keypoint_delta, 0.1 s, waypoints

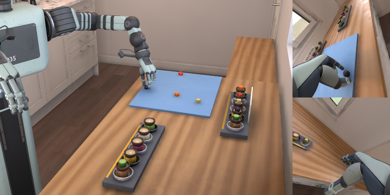R -307 354 719, 0 100 0, 74 0 -67, 81, tips 13 -10 103, 18 89 104, 3 90 105, -11 90 102. L 0 612 1390, 0 100 -1, -51 1 86, 15, tips 13 -20 105, 13 -59 105, 5 -36 62, -9 -34 56. Base. Camera 639, 0 43 90, 100 0 0

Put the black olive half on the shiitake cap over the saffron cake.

R500500500 L501503499504499494494499509t500494500i500507500m500500500r500500500 B500500500
